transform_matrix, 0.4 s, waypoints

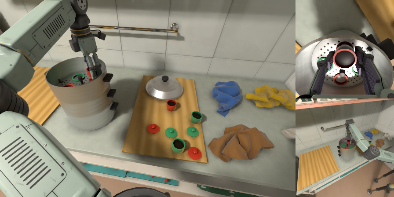R 774 159 235, 0 0 -100, -81 -58 0, 49. Base. Camera 238 -10 560, 72 -9 -69, -12 -99 0
matrix: 0.580 -0.815 0.001 0.774 -0.815 -0.580 0.004 0.159 -0.003 -0.004 -1.000 0.235; gripper: 0.049
base: 0.000 0.000 0.000

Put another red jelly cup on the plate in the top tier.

matrix: 0.580 -0.815 -0.001 0.774 -0.815 -0.580 -0.004 0.160 0.003 0.003 -1.000 0.219; gripper: 0.063
